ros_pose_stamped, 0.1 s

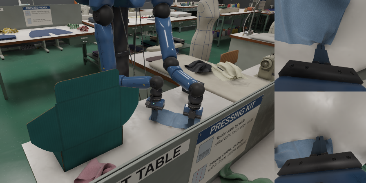R 421 -92 28, 5 -3 -100, -85 -53 -3, 1. L 594 18 29, 3 -5 -100, 86 52 0, 1. Base. Camera 1158 -789 724, -70 54 -46, 60 80 3
right_pose: {position: {x: 0.4205, y: -0.0921, z: 0.0284}, orientation: {x: 0.873, y: -0.487, z: 0.028, w: 0.000}}
right_gripper: {position: 0.0012}
left_pose: {position: {x: 0.5944, y: 0.0182, z: 0.0286}, orientation: {x: 0.491, y: 0.871, z: -0.014, w: 0.026}}
left_gripper: {position: 0.0014}
base: {forward: 0.0000, left: 0.0000, turn_left: 0.000}

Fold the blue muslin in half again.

right_pose: {position: {x: 0.4191, y: -0.0907, z: 0.0371}, orientation: {x: 0.873, y: -0.487, z: 0.033, w: -0.003}}
right_gripper: {position: 0.0000}
left_pose: {position: {x: 0.5939, y: 0.0205, z: 0.0373}, orientation: {x: 0.487, y: 0.873, z: -0.019, w: 0.029}}
left_gripper: {position: 0.0000}
base: {forward: -0.0001, left: -0.0001, turn_left: 0.000}
